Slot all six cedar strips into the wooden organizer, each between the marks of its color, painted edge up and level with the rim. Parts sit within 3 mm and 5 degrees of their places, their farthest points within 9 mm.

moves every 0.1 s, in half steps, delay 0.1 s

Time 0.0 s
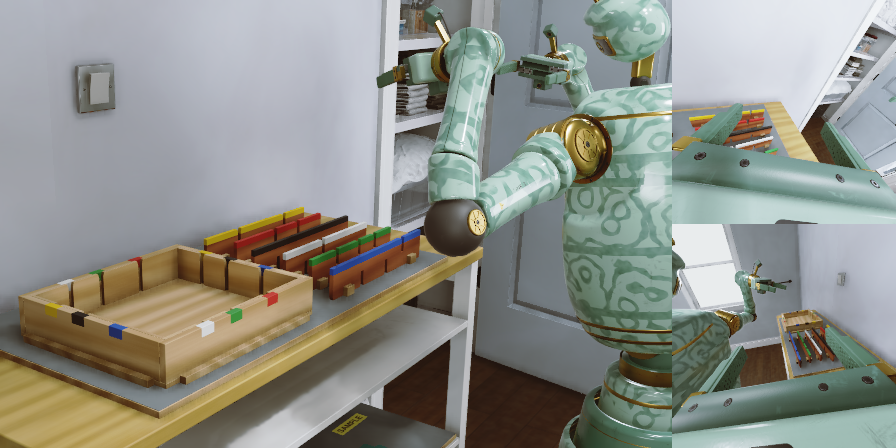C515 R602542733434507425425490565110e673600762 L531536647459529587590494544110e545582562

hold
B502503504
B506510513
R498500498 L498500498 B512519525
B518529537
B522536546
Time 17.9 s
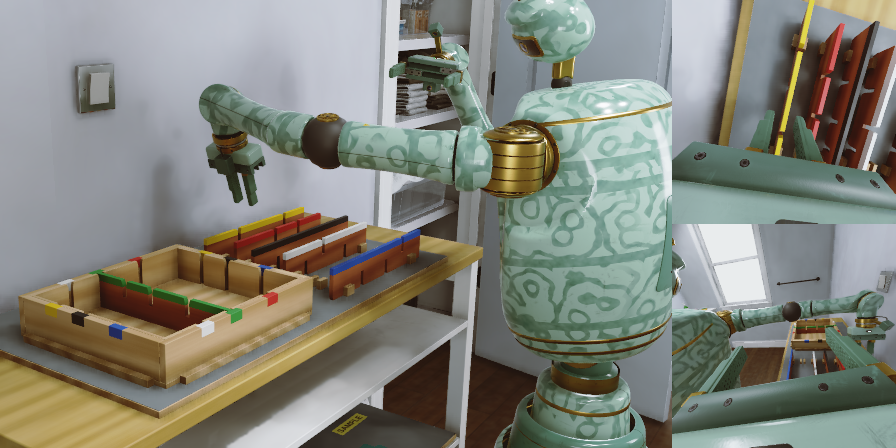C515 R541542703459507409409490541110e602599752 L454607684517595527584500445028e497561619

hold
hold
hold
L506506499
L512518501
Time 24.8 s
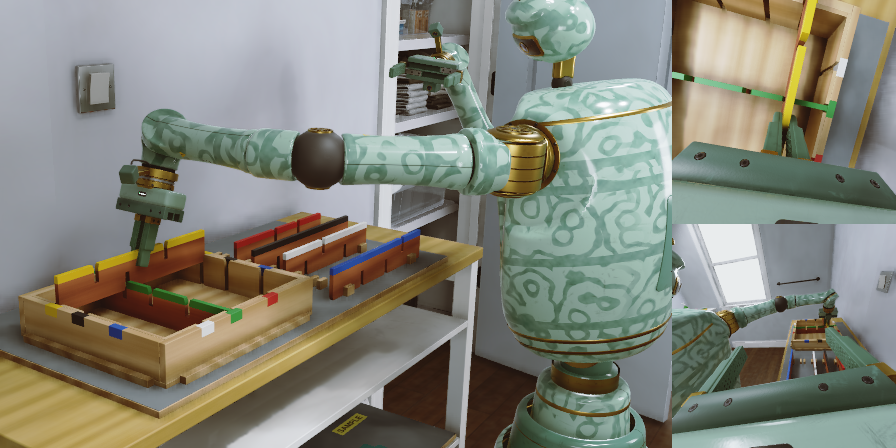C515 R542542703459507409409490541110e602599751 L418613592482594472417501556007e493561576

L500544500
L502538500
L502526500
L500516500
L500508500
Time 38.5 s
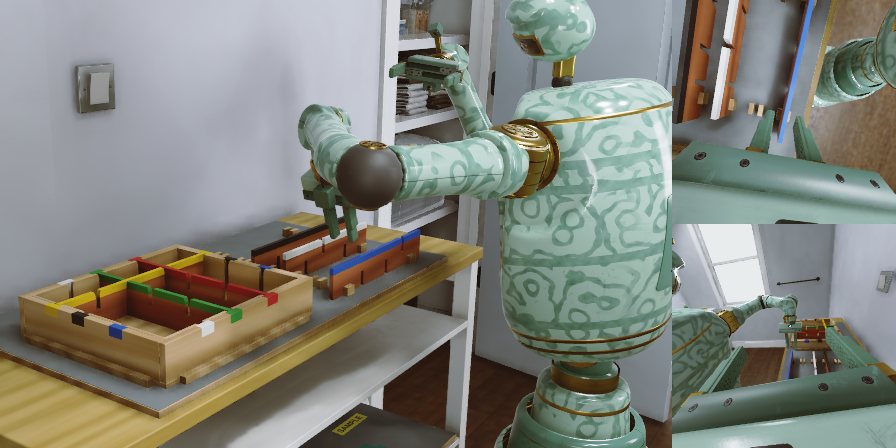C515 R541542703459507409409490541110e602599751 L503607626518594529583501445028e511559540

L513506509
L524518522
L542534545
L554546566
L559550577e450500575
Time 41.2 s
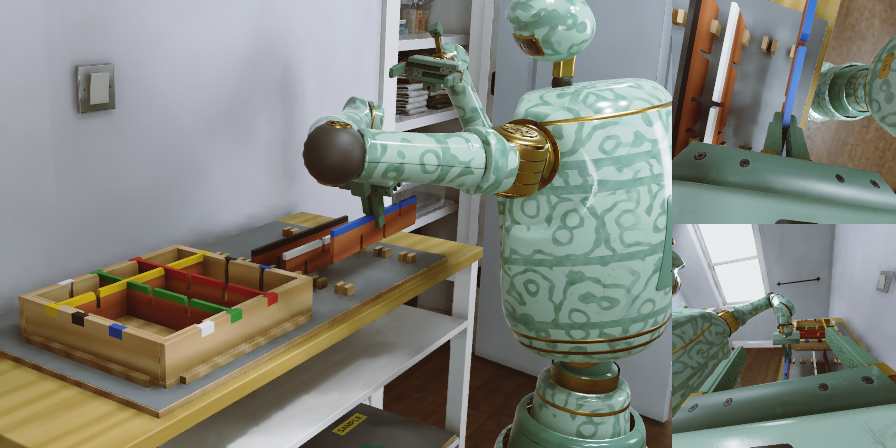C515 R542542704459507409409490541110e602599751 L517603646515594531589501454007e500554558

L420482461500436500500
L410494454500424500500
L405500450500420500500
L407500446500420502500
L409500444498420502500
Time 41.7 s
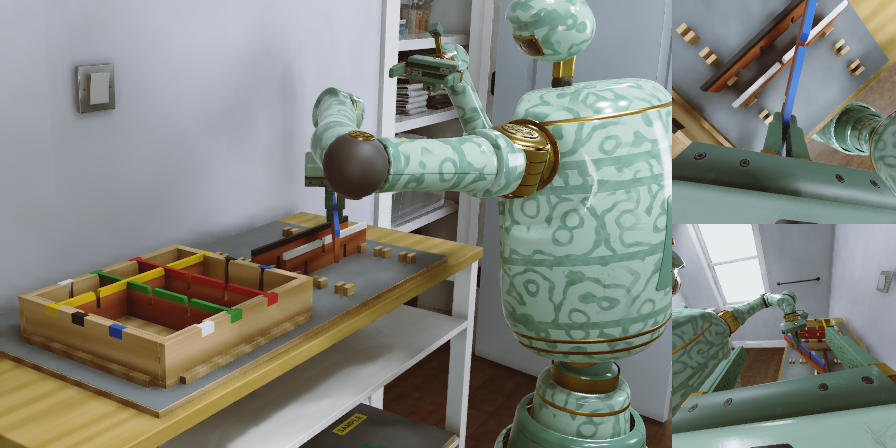C515 R541542703459507409409490541110e602599751 L494601634494594534599500517007e508557544

L413498443498418502500
L417498441500418500500
L420500439500420500500
L426500434498420502500
L430500434498418502500
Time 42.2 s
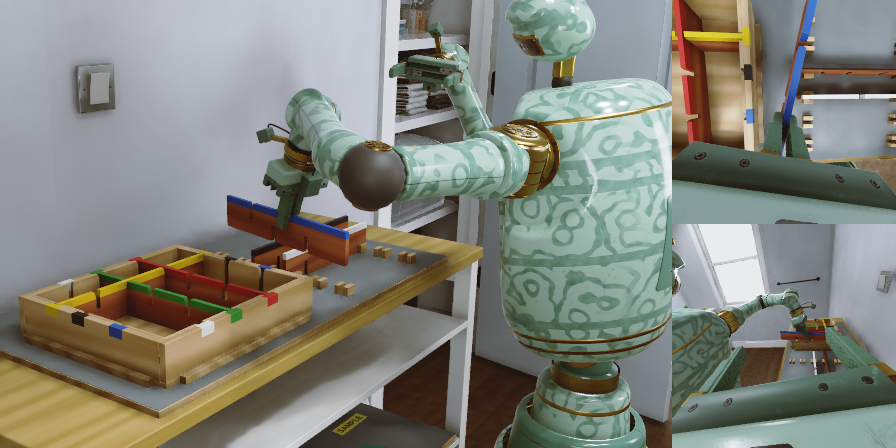C515 R541542703458507409409490541110e602599751 L473601618474594521562500578007e512558539

L436498431498418502500
L440498429500420500500
L446500426500420500500e500494498
L450500426498418502500
L455498424498418502500
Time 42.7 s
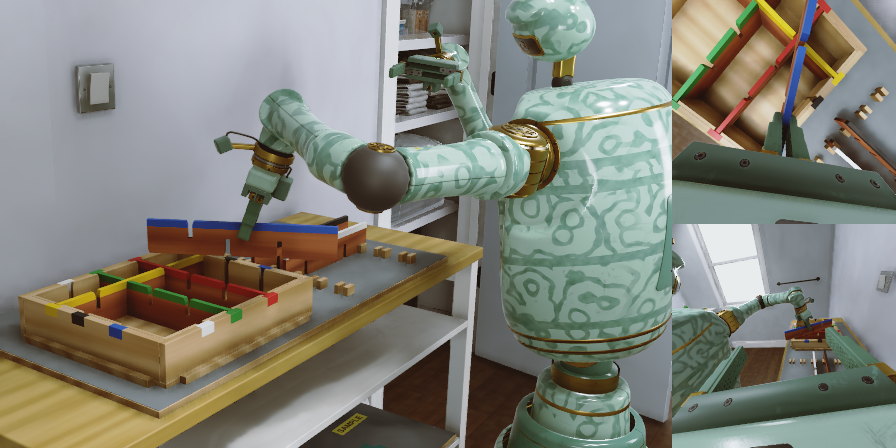C515 R541542703459507409409490541110e602599751 L458601599467594498494500600007e513558538

L459500423498420500500
L461500423498420500500
L465502425498422500500
L472506432498430500500
L477512444498440500500
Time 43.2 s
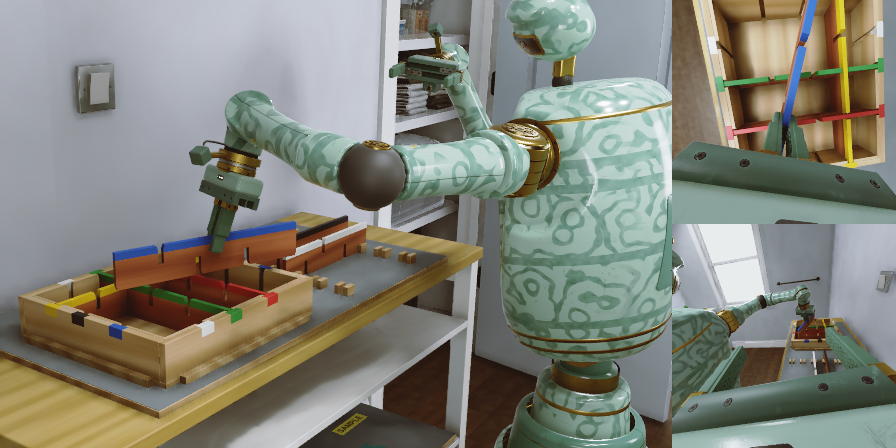C515 R541542703458507409409490541110e602599751 L449601579476594477431501573007e511558540

L485512461498458502500
L492508477500474502500
L497502488
L500500496500496500500
hold
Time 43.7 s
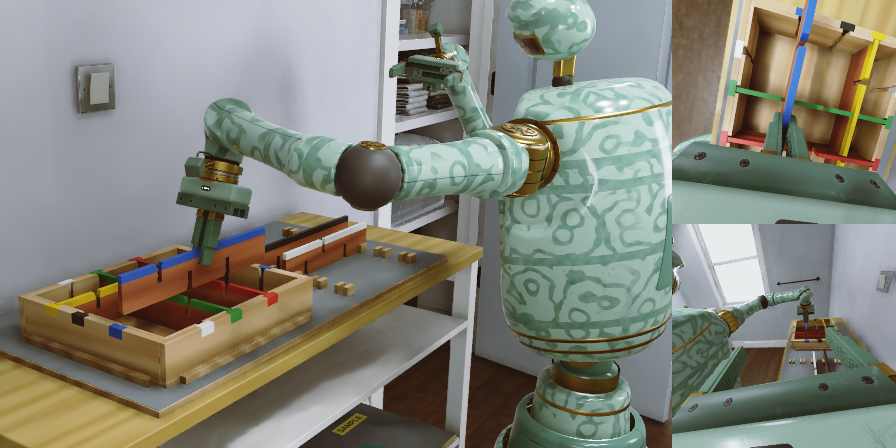C515 R541542703458507409409490541110e602599751 L446604573481594472417500556007e511559541

hold
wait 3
L502504500
L502508500
L502514498
L502516500
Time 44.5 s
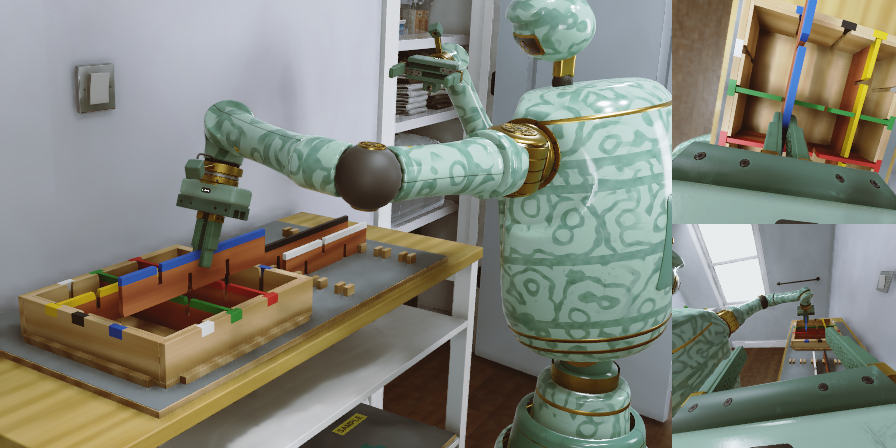C515 R541542703459507409409490541110e602599751 L446605573481594472417500556007e511559540

L502518500
L502520500
L502526500
L502534500
L500542498
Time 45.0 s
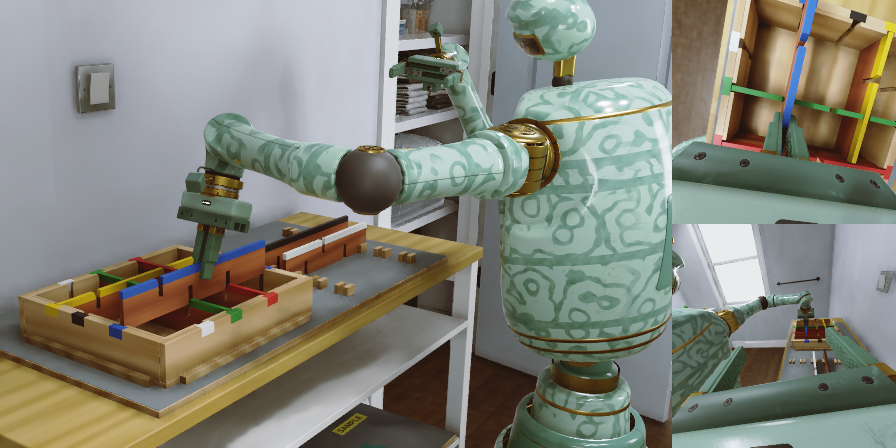C515 R542542703459507409409490541110e602599751 L447611573481594472417500556007e511560540

L500546498
L500544500
L502538500
L502528500
L500518500
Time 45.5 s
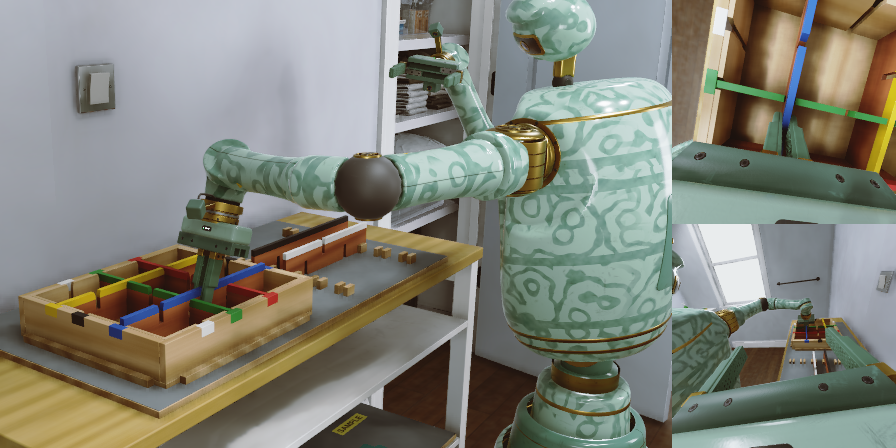C515 R541542703459507409409490541110e602599751 L447621573481594471417500556007e511563540

hold
hold
hold
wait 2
L500504500500500500521
hold
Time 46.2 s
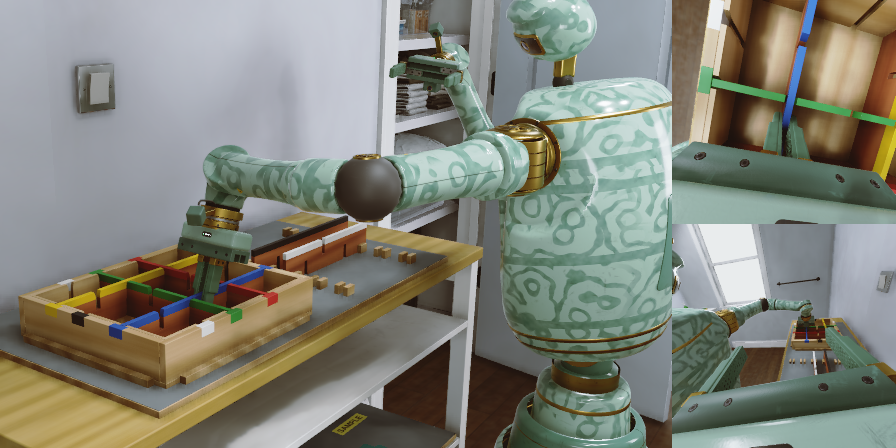C515 R542542703459507409409490541110e602599751 L447622573482594472417500555019e510563541

L500500500
L502492500
L502482500
L500470500
L502448502
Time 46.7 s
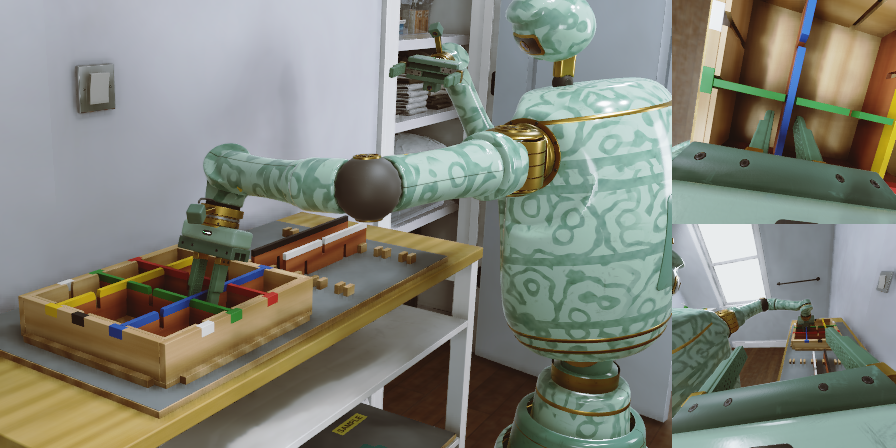C515 R541542703459507409409490541110e602599751 L447620573481594472417500556028e511562540

L507428507
L519424529
L533434553502500498500
L547458580
L557480598504500496500
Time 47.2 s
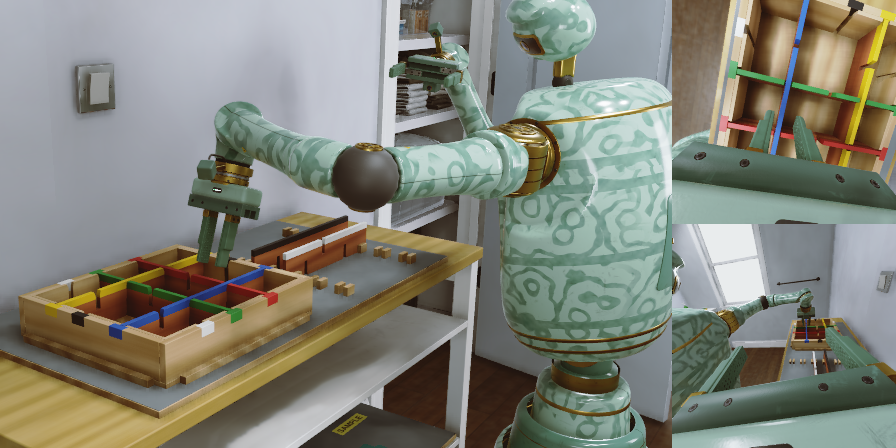C515 R541542703459507409409490541110e602599751 L451604581482594473417500556028e510559542

L563494605504500496500
L563498607504500496500e468488549
L563500607506500496500e467488557
L564500609506500496500e465490565
L566502609506500496500e466488573
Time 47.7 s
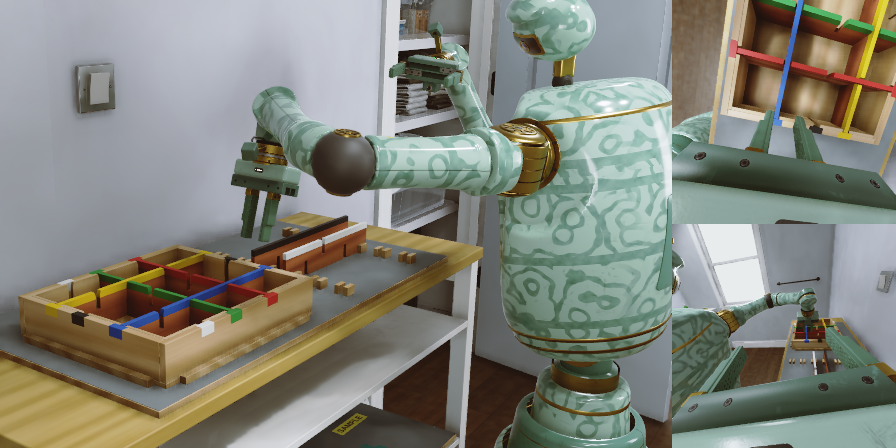C515 R542542703459507409409490541110e602599751 L468603611485596477417500556028e500556556

L564502609506500496500
L563500607
L563502607506500496500
L564502609506500496500
L561506607506500496500e486496594
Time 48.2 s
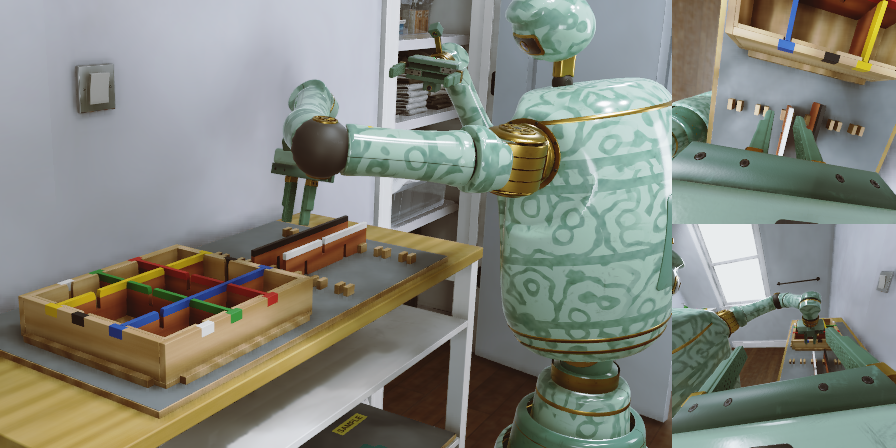C515 R541542703459507409409490541110e602599751 L484603640488597480417501556028e493556579

L556512596506500497500
L547516578
L533516555504500498500
L519512535
L509506515
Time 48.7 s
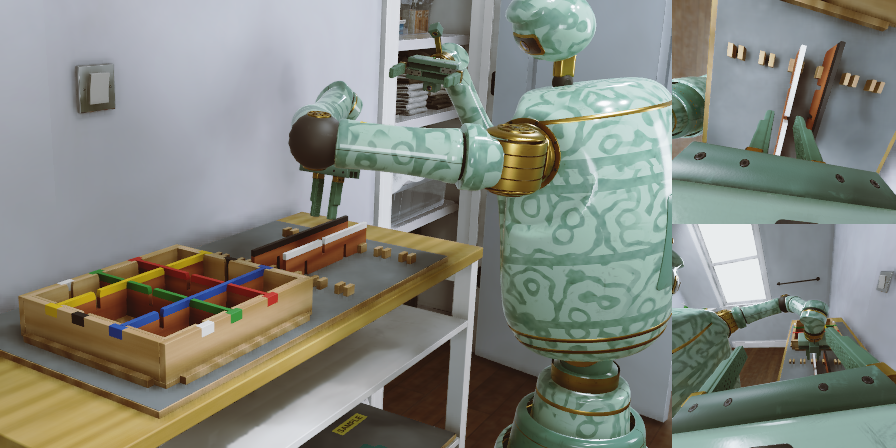C515 R541542704459507409409490541110e602599751 L494606658489598483417501556028e492557596

hold
L502500500
hold
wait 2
L498506504
L499518510
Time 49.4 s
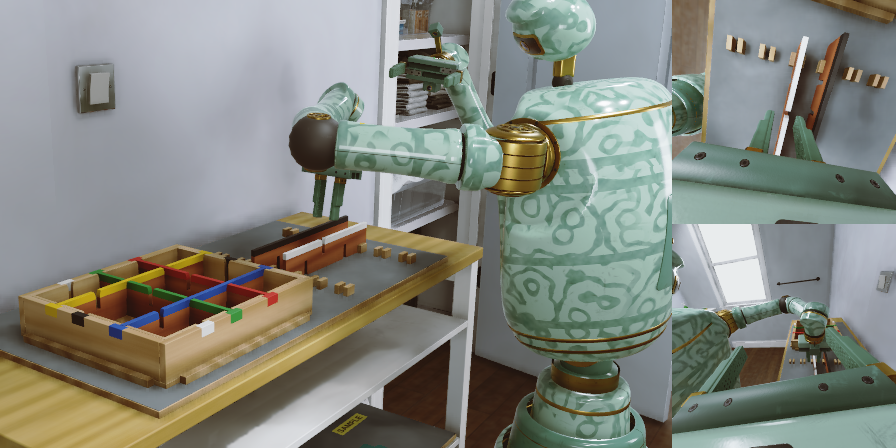C515 R542542703459507409409490541110e602599751 L495607659489598483417500556028e492558597

L502534518502500500500
L504546522
L508552521
L512550519
L511542515
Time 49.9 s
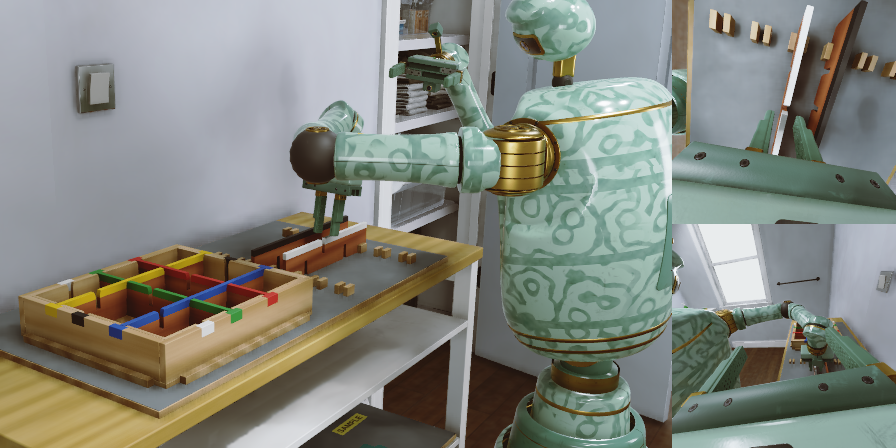C515 R541542703459507409409490541110e602599751 L496619664490598484417500556028e492565601

L507532509
L502522504
L502514500
hold
hold
